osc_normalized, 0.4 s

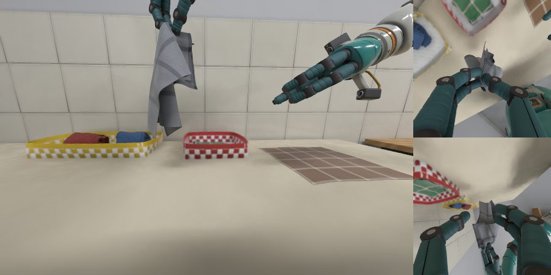R 455 -174 958, 7 86 -51, -97 17 15, 42, tips 0 -30 145, 12 29 146, -12 29 146. L 497 44 1087, 0 0 -100, -64 -77 0, 0, tips 0 7 144, 12 -8 146, -12 -7 145. Base. Head -3 12. Camera 185 -5 934, 98 -5 -21, -5 -100 0

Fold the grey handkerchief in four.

[0.000, 0.000, 0.000, 0.000, 0.000, 0.000, 0.34, 0.000, 0.000, 0.000, 0.000, 0.000, 0.000, 0.000, 0.000, 0.000, 0.000, 0.000, 0.000, 0.000, 0.000, 0.000, 0.99, 0.000, 0.000, 0.000, 0.000, 0.000, 0.000, 0.000, 0.000, 0.000, 0.000, 0.000, 0.000, 0.000, 0.000]
